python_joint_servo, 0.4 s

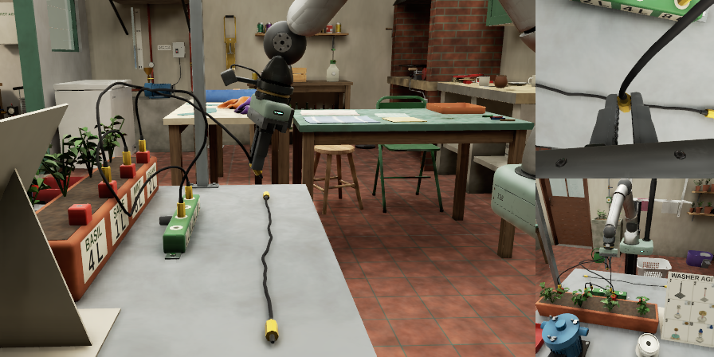R joints 14 31 4 108 -1 28 -26, 577 -102 122, 24 -2 -97, 25 -97 8, 12. Torso joints 495. Base. Camera 579 821 316, -2 -97 -24, -100 3 -1
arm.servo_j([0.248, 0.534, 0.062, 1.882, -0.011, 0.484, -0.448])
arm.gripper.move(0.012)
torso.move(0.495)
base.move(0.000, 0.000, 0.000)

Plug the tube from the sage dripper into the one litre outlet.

arm.servo_j([0.050, 0.533, 0.031, 1.966, 0.066, 0.128, -0.223])
arm.gripper.move(0.000)
